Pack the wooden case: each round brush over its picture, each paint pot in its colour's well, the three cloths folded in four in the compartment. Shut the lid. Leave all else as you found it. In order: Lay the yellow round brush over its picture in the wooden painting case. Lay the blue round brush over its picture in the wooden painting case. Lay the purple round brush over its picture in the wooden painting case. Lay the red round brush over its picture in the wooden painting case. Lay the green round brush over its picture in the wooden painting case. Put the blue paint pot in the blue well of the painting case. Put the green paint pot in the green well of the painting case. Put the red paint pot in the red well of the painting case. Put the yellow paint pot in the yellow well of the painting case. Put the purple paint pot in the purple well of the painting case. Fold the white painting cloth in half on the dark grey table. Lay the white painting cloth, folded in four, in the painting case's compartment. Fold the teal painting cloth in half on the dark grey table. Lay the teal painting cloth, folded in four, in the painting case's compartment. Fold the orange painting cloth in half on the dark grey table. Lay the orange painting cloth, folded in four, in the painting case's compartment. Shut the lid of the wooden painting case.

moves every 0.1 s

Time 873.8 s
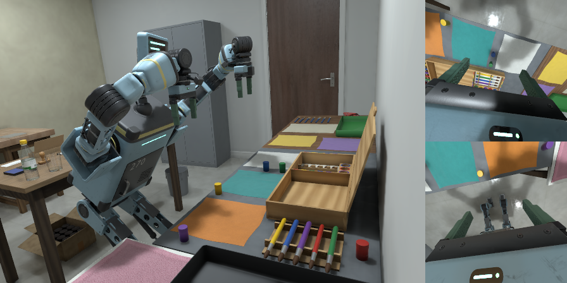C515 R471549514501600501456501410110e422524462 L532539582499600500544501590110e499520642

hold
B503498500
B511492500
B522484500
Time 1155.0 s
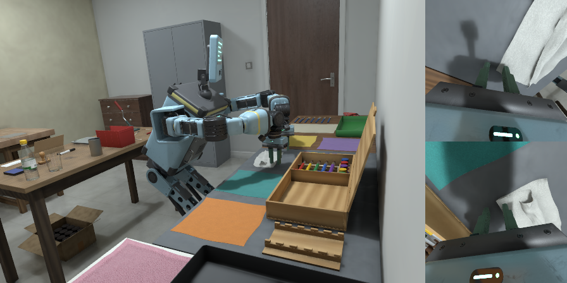C515 R564622582500600500423500564028e496566545 L584622632500600500402500521028e581560709

R499501501 L499502500
R497503502 L497503501
R496505503 L495505501
R496506503 L495506501500500501500
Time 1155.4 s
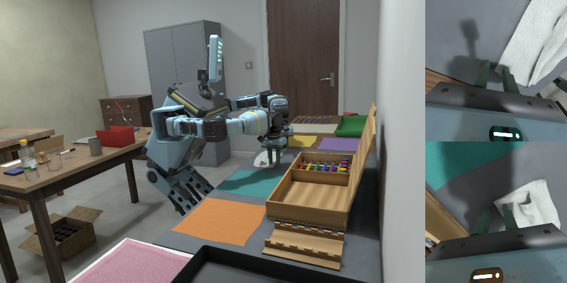C515 R563623584500600500423500564028e496566545 L583624632500600500402500521028e581561709

R497506502 L496507501
R498506500 L498507501
R499505500 L500506500
R500503500
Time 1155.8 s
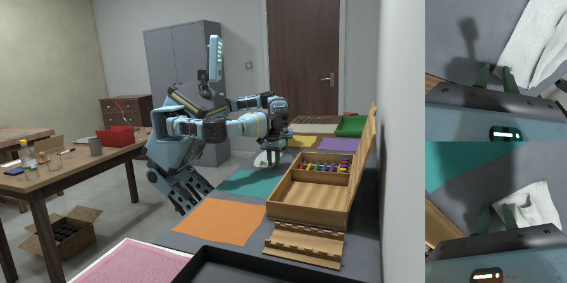C515 R562626584500600500423500564028e495568545 L582626633499600500402499521028e581562709

L500501500
R500501500
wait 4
R500501500 L500502500
R500503500 L500503500
R500504500 L500504500
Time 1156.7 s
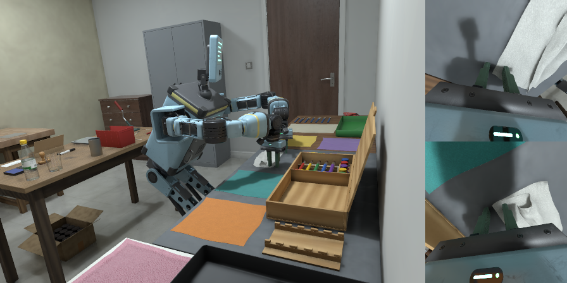C515 R562626584500600500423500564028e495568545 L582627633499600500402499521028e581563709

R500504500
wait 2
R500504500500500500497 L500504500500500500497
hold
R500504500500500500497 L500504500500500500497
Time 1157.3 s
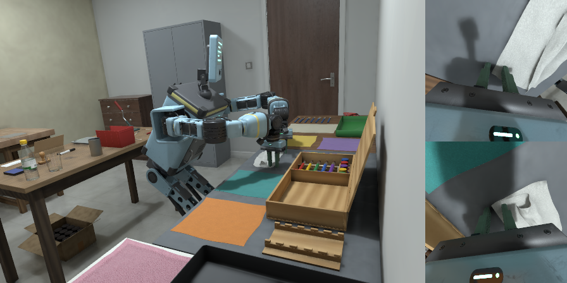C515 R562626584500600500423500564025e495568545 L582627633499600500402499521025e581563709

R501504500500500500497
R501504499500500500497 L501504500500500499497
R501504499500500500497
R500503499500501500497 L501504500500500500497
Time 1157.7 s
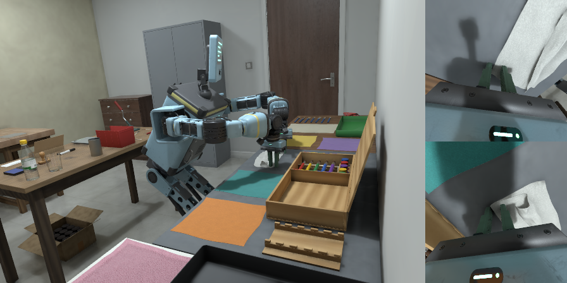C515 R562626584500600500423500564020e495568545 L582627633500600500402500521020e581563709

R500504499500500500497
R501504499499500500497 L501504500500500500497
hold
R500504499500500500497 L501503500500500500497
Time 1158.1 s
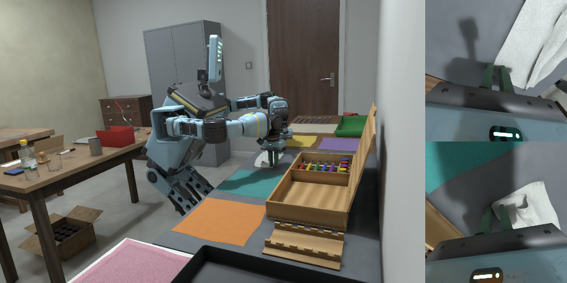C515 R562626584500600500424500565015e496568545 L582627633499600500402499521014e581563709

L501504500
R500503500500500500497 L501504500500500499497
hold
R500504499500500500497 L501504500500500500497
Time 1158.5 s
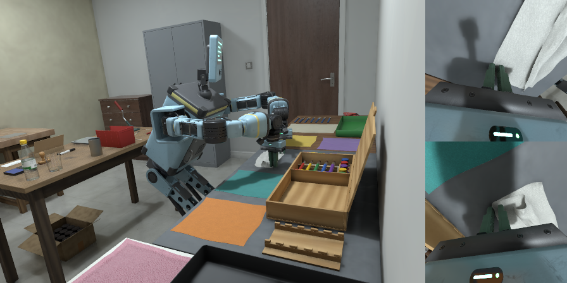C515 R562626584500600500424500565011e495568545 L582627633500600500402500521008e581563709

hold
hold
hold
R500504499500500500497
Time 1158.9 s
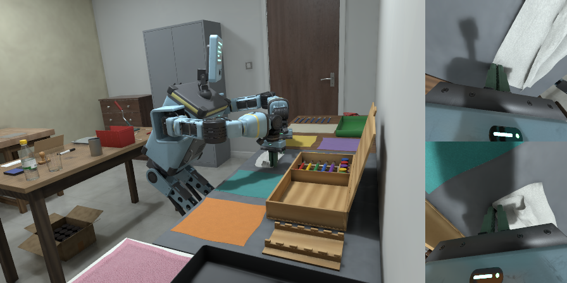C515 R562626584500600500424500565005e495568545 L582627633499600500402499521003e581563709

hold
hold
hold
hold
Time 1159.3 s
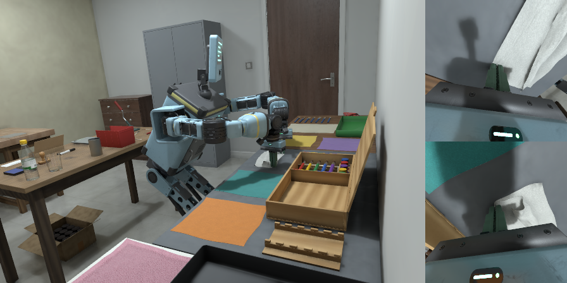C515 R562626584500600500424500564002e495568545 L582627633499600500402500521003e581563709

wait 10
R500503500 L501503501
L501502501
R500501500 L501501500
R500499500 L500499500
R500496500 L500496501
R499494500 L500494501
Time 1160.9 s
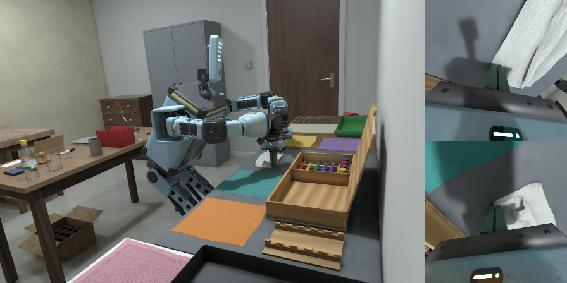C515 R562625584500600500424500564002e495568545 L582626633499600500402499521002e581562709

R499492500499500501500 L500492501
R499492500 L499492500
R499492500 L499492500
R499492500 L499492500
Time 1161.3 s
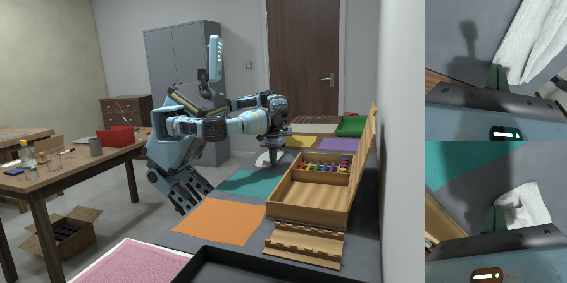C515 R561622584499600500424500564002e495566545 L582622633500600500402500521002e581561710

R499492500 L500492501
R499492500 L500492501
R500494500 L500494500500500499500
R500496500 L500496500
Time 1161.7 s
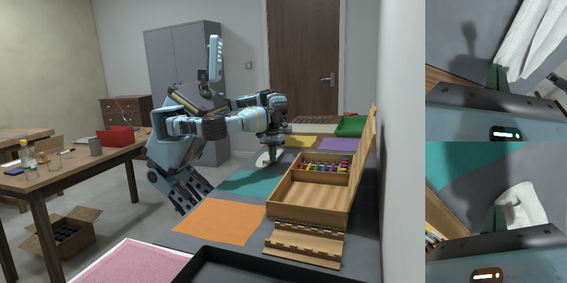C515 R561619584499600500424500564002e495564545 L582619633500600500402500521002e581559710

R500498500
hold
L500500500
hold
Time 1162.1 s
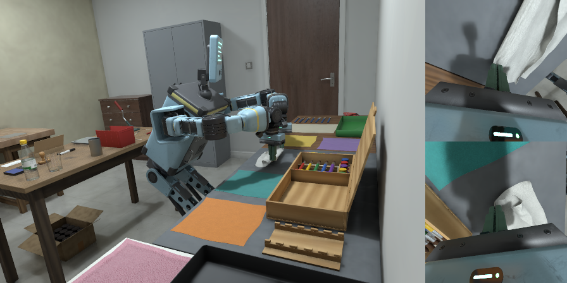C515 R561618584499600500424500564002e495564545 L582618633500600500402500521002e581559710

hold
hold
hold
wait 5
R499499500 L499499501
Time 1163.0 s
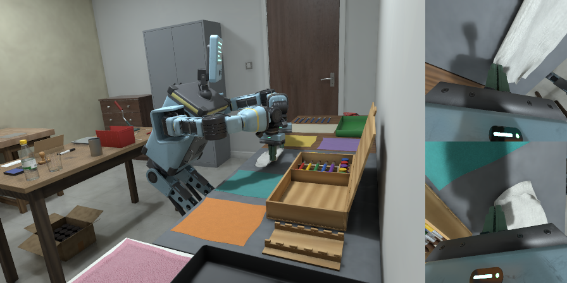C515 R561618584499600500424500564002e495564545 L582618633500600500402500521002e581559710

R498497500 L498498501
R497495501500500499500 L497495502
R495493502 L496493502500500499500
R493491503499500499500 L494491503
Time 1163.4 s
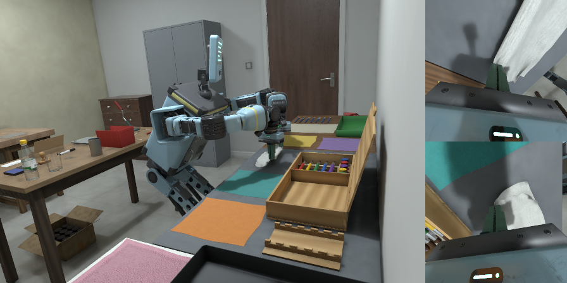C515 R560617585500600500424500564002e494563544 L581617634501600500402501521002e581558711

R492489503499500498500 L493489503499500498500
R491487504499500498500 L492487504
R490486504499500498500 L491485504499500498500
R490486504499500498500 L490485504
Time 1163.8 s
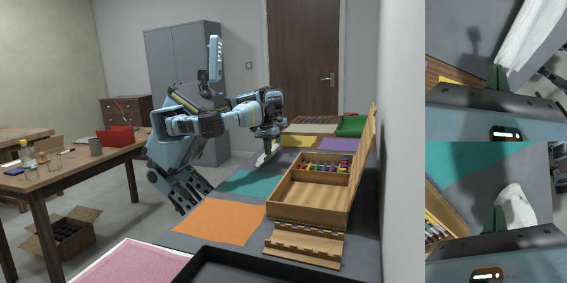C515 R556611587503600498424504564002e492560543 L577611635504600498402504521002e580554713

R490486504499500498500 L490486504499500498500
R490487505499500498500 L490487504
R489487505 L489487505500500498500
R488488505500500499500 L488488505500500498500
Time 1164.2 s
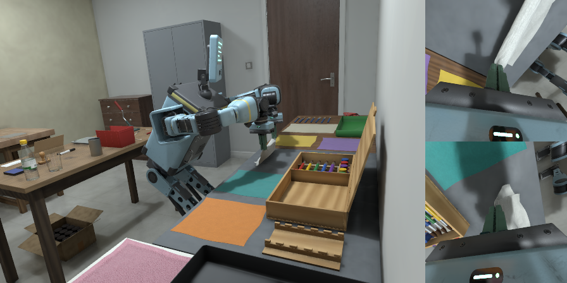C515 R551605589506600497424507564002e489557541 L572605637506600497402507521002e580551716

R487489506499500498500 L488489505499500499500
R487489506 L488489505499500499500
R487489506499500499500 L487489506499500498500e497489505
R487490505499500498500e494491498 L487489506
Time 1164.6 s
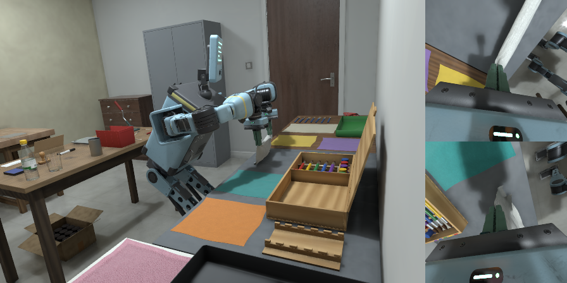C515 R546600592509600495424510564002e487555540 L567600640509599495403510521002e579547718

R486490505e493489498 L487489505500500499500
R486490506500500499500e494492498 L487489505499500498500
R488491505500500499500 L489491505
R494495503500500500500 L497497502501500501500
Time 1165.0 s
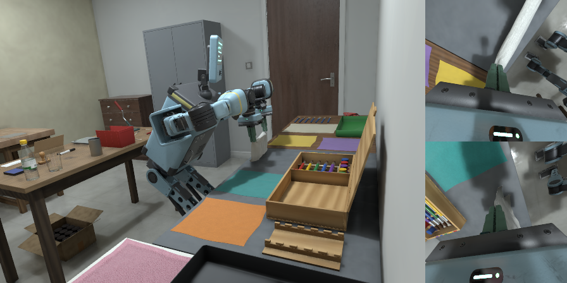C515 R541596594511599495424512564002e484551539 L562596642511599494403512521002e578543720

R500501500501500503500 L504505499502500504500
R507507497502500504500 L510510496502500505500
R511510495502500504500 L512511495502500504500
R513511494501500504500 L512510495502500504500
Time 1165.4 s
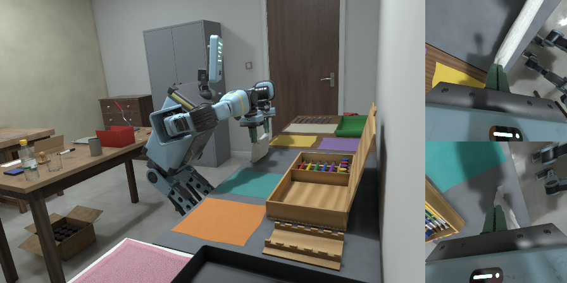C515 R542598594507600497424507564002e486553540 L565599641505600497402506521002e579547718

R513510494501500505500 L512510495502500504500
R513510495502500505500 L513510495502500505500
R513510494503500505500 L514509494502500505500
R513509494502500505500 L513509494502500504500
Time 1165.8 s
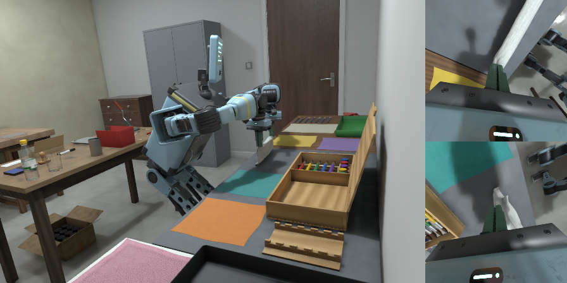C515 R548602591499600501424499564002e489556542 L570603638498600501402498521002e580551715

R513508494502500505500 L513508494503500504500
R513509494502500504500 L513509495503500505500
R513509494502500504500 L513510495502500505500
R513510494502500505500 L512511495502500504500
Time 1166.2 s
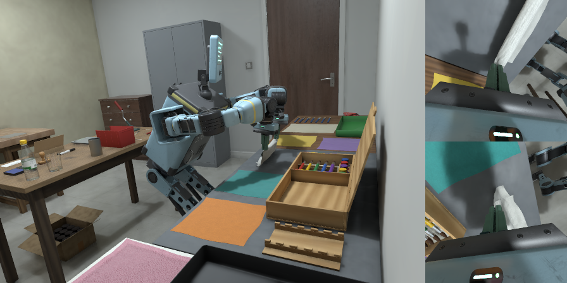C515 R553605588493600504424492564002e493559544 L575606636492600504403491521002e580554710

R512511495502500505500 L512511495502500504500
R511512495502500504500 L512511495502500504500
R511512495502500504500 L510512496502500504500
R511512495502500505500 L510512496502500505500
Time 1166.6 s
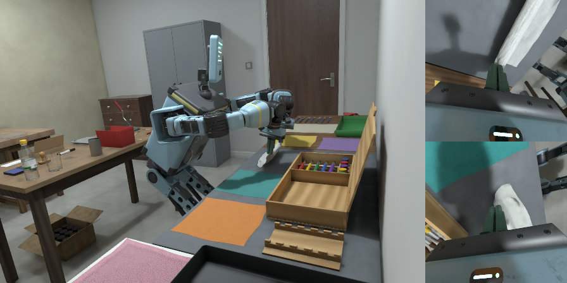C515 R559611586485599508425483564002e498563547 L581612633484598508404483520002e580558706

R511512496501500505500 L510513495502500505500
R510514496501500504500 L510514496502500504500
R509514495502500503500 L510514496502500503500
R509514495502500503500 L509514496502499503500
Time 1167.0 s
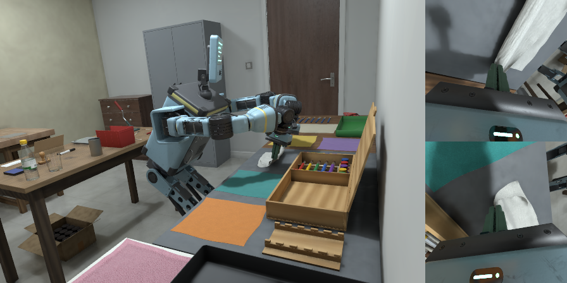C515 R563616584479597510426477563002e502566551 L585617632478597511405476520002e579563700

R508515496501500504500 L508514497502500503500
R507514497501500504500 L507513498501500503500
R506511498501500503500 L506511498501500503500
R504508498 L504508498
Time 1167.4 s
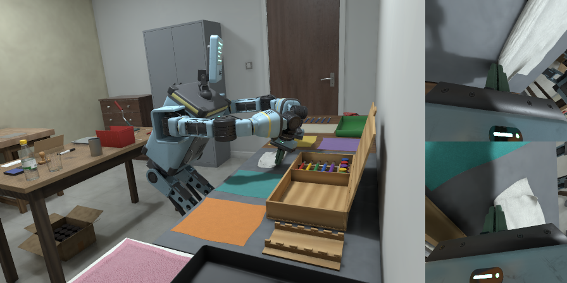C515 R566623582473595513428471562002e506570556 L588623630473595513406471519002e578567695

R503504498 L502505499501500501500
R502502499500500500500
L501500500
L501500500
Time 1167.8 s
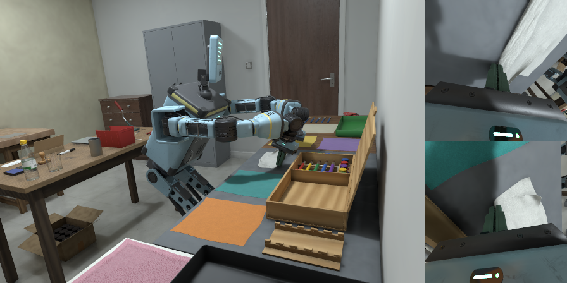C515 R567624582472595513428470562002e507570556 L589625629472595514407469518002e577568694

hold
hold
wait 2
R500500500500500500520 L500500500500500500520
hold
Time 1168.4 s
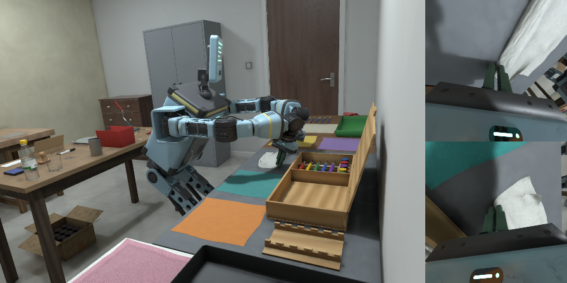C515 R567624582473595513428470562011e507570556 L589625629472595514407470518015e577568694

hold
hold
R500499500
R500497500 L500498500
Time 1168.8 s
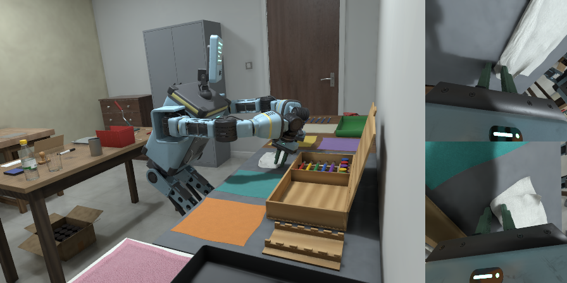C515 R567624582472595513428470562022e507570556 L589624629472595514407470518022e577568694

R501494500 L501495500
R502491499 L502491499
R502488500 L502488499
R499485502499500499500 L501485501499500499500
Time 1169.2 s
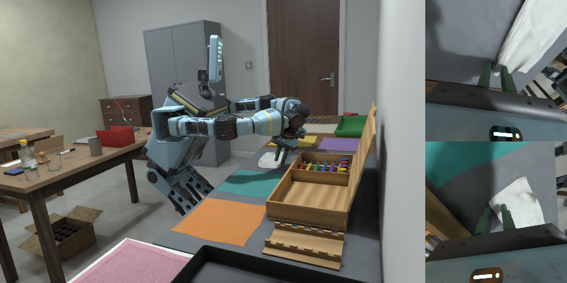C515 R568620581473595513428470562022e507568557 L590621629472595514407470518022e577566693

R495485505498500496500 L500485504498500497500
R489488509497500493500e486488484 L497488507497500493500e504485520
R484492512496500491500 L494492508496500490500
R481494514496500490500 L492494510495500489500
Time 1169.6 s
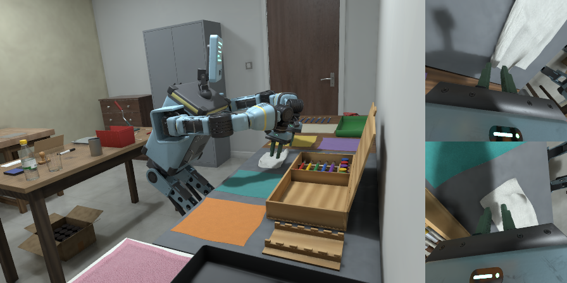C515 R562615586484598507425483564022e502564551 L588615632483598508404482520022e579560701

R480495514496500490500 L491495512495500489500
R480495514496500489500 L490495512495500489500
R480497514496500490500 L489496511495501490500
R478498514497500494500 L485498511497501494500
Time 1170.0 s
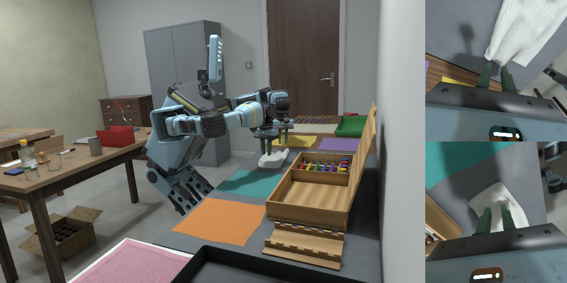C515 R554613593499600501423499564022e495561545 L584613638499600500402499521022e581557714

R478500513499500498500 L482500512499500497500
R479502510 L482502510
R482503508 L484503508
R487503505 L488503505
